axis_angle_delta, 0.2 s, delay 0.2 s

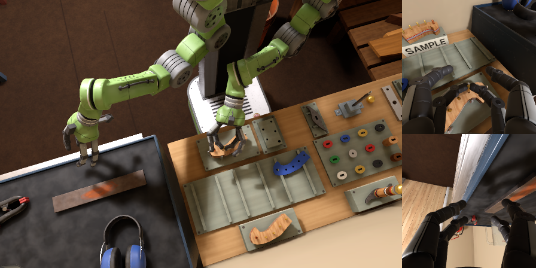R 297 -677 166, 20 -58 -79, 94 34 0, 65, tips 18 -12 146, 18 69 147, -18 52 147, -18 -9 146. L 424 -227 100, 70 -40 -59, -49 -87 1, 60, tips 18 38 147, 18 -38 147, -18 -8 144, -18 8 144. Base. Camera 637 -368 1082, -28 8 -96, 30 95 -1

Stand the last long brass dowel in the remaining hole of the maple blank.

right position: -0.1 0.1 0.1; gripper: 6.5; thumb: -0.1 0.0 0.0; index: 0.0 0.0 0.0; middle: 0.0 0.0 0.0; ring: 0.0 0.0 0.0
left position: -0.1 0.0 -0.7; rotation: -0.61 -0.72 -0.34 0.2; gripper: 5.9; thumb: 0.0 0.0 0.0; index: 0.0 0.0 0.0; middle: 0.0 1.3 -0.7; ring: 0.0 -1.3 -0.7
base: 0.0 0.0 0.0
